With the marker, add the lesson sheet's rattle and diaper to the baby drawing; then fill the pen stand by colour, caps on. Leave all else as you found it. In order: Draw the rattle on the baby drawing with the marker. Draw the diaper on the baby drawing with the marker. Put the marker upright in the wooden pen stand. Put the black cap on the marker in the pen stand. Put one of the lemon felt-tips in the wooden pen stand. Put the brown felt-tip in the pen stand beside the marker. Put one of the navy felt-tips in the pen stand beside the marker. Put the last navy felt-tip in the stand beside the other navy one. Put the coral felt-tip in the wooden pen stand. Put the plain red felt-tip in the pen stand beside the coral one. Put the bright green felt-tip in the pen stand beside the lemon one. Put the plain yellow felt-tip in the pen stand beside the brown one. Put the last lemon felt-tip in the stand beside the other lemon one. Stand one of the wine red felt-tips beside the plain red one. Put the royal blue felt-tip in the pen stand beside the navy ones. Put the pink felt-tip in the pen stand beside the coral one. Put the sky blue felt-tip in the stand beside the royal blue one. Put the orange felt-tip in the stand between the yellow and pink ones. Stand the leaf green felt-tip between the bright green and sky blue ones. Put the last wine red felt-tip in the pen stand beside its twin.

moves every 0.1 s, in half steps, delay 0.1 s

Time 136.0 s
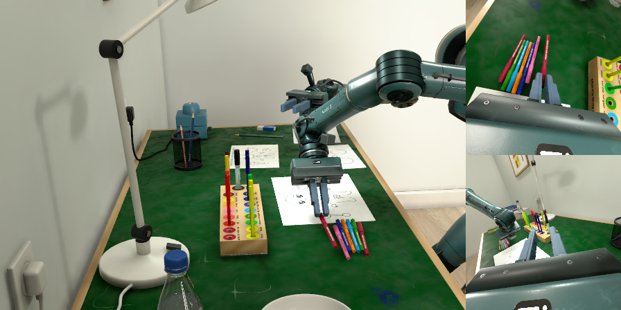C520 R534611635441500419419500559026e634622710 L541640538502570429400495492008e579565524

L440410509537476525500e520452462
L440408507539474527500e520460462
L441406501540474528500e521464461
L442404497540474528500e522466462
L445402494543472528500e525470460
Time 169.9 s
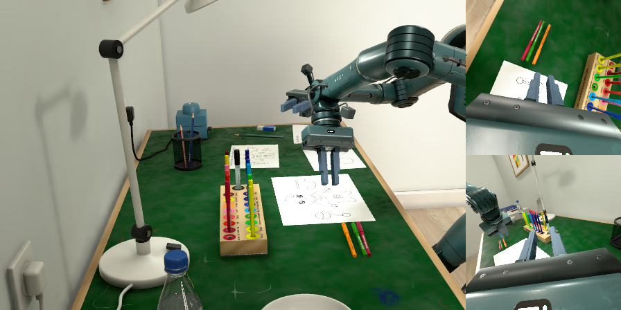C520 R534611635441500419419500559026e634622710 L554636552499574432401491493014e580560530

L516536491475516482500
L506524492486510491500
L500510494494504497500
L500502500
hold
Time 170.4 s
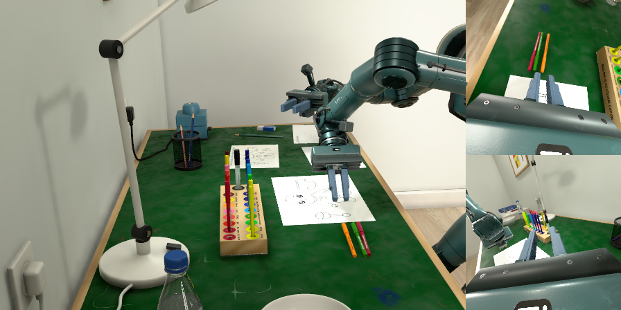C520 R534611635441500419419500559026e634622709 L556641551499564423400500501014e579564536

hold
L500506494
L499512484
L499520473
L498526463
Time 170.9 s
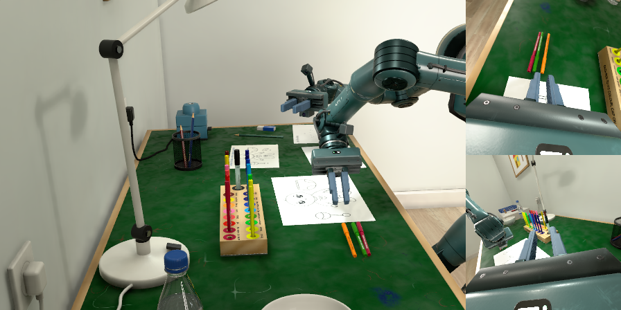C520 R534611635441500419419500559026e634622709 L556644548499564423400500501014e579565534

L498528460
L498526463500502500500
L501522469
L501516477
L500510486
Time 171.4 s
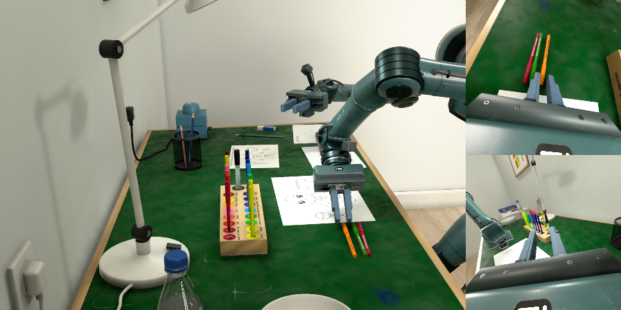C520 R534611635441500419419500559026e634622709 L555650538498564423400500502014e578568528

L499506490
hold
hold
hold
L500500500500500500486
hold
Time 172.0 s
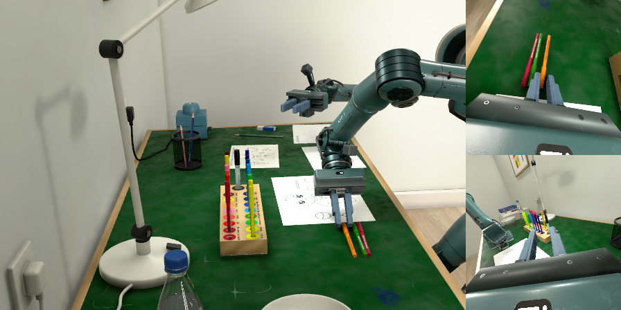C520 R534611635441500419419500559026e634622709 L555651537498564423400500502009e578568527

hold
hold
L500496500
L499486501e503486503
L493472507504498502500e506476500
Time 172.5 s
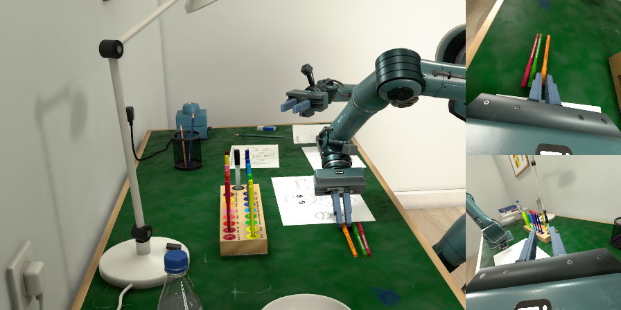C520 R534611635441500419419500559026e634622709 L555649538498564423400500502008e579567527

L483454514508494506500
L467440523514490509500
L449432537521484513500
L441426545528480518500
L436424546532480519500
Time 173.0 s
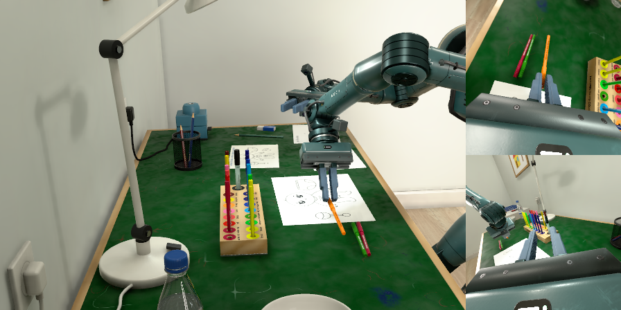C520 R534611635441500419419500559026e634622710 L545634545499576435401490490008e581559525

L436422543532480519500e510470499
L436420543530480521500e510472505
L436418543532480522500e508476506
L436420540535478522500e507480507
L437418538535476522500e507482510
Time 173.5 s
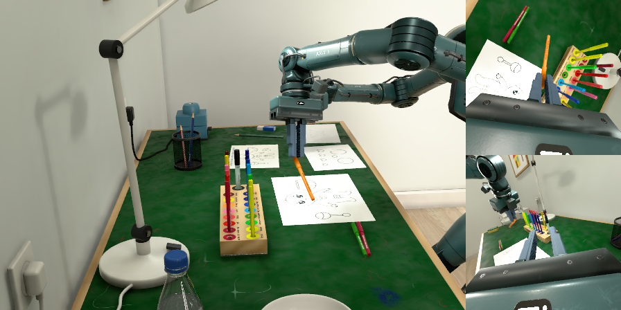C520 R534611635441500419419500559026e634622710 L528612557494591460408479466008e583552526

L437414538535476522500e507484516
L437412538537476525500
L438412536539474527500
L437414529542472527500
L430420519543472528500
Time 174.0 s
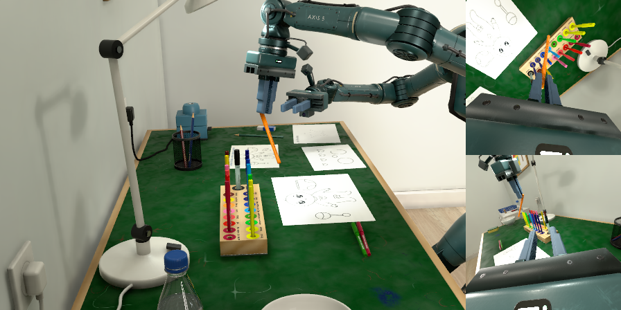C520 R534611635441500419419500559026e634622710 L512588566478597491425477437008e585549530

L425438502544470530500
L423468482543470528500
L433504464540472528500e502512429
L459542459539476527500e513512389
L487570463535480522500e519522378
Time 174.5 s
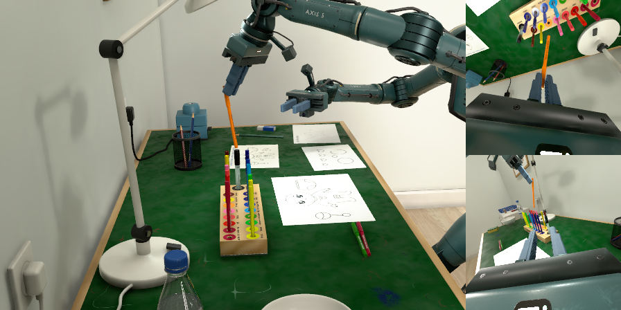C520 R534611635441500419419500559026e634622710 L494585560450584520451492413008e585551517

L505586468528482518500
L513590476518488510500
L515586486510496505500
L510570493504500502500
L506548497
